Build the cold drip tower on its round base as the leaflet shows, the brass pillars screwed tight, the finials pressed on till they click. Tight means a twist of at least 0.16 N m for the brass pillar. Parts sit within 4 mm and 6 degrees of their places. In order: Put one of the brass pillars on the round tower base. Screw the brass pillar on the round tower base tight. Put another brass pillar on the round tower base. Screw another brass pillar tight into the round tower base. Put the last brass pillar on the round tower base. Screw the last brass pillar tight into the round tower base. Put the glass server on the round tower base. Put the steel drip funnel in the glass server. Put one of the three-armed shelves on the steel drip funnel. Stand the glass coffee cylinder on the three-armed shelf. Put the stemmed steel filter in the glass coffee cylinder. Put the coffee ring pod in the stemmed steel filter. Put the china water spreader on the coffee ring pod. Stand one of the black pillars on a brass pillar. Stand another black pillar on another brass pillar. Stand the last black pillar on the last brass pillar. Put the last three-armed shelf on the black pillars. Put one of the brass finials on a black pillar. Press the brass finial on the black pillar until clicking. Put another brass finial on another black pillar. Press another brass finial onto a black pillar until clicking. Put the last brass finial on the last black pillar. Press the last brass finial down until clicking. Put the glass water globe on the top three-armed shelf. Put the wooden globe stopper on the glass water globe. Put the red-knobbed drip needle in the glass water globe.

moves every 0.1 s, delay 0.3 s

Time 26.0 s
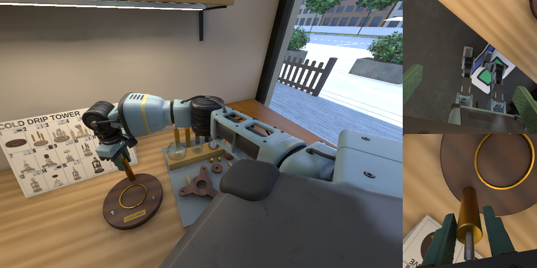C538 R426612344500600500496500400032e504555343 L429543237500600500565500576110e387523184 E450538

R500501500500445500500
R500500500500445500500
R500500500500445500500
R500500500500446500500
R500500500500446500500
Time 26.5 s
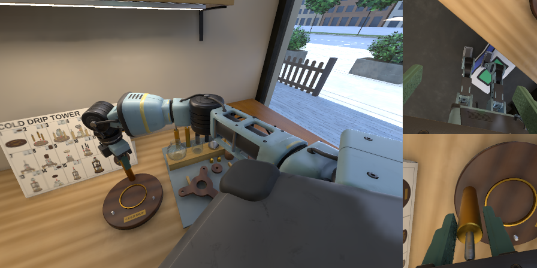C538 R426612344500600500584500446032e503553343 L429543237500600500565500576110e387523184 E450538

R500500500500445500500
R500500500500445500500
R500500500500445500500
R500500500500448500500
R500500500500461500500
